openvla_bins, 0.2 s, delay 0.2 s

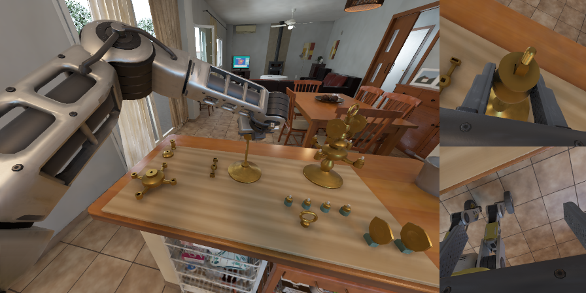R 386 136 183, 0 85 52, 94 18 -30, 110. L 105 -50 533, -7 15 99, 100 -4 8, 39. Base. Head 20 31. Camera 428, 0 -85 -52

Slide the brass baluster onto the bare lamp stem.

128 128 128 128 128 128 255 128 156 145 128 128 128 68 128 128 128 128 128
